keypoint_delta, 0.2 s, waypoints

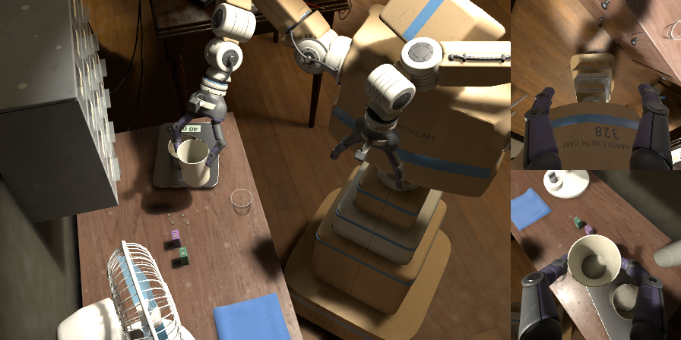R -142 970 761, -31 76 -58, -88 0 48, 66, tips 0 -44 146, 0 39 147. L 237 904 669, 0 100 0, -86 0 51, 126, tips 0 75 146, 0 -74 147. Camera 1148, 0 81 59, 100 0 0

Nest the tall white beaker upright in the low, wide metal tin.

R497500514481502509508501499t500507500i500489499 L500500500500500500500500500
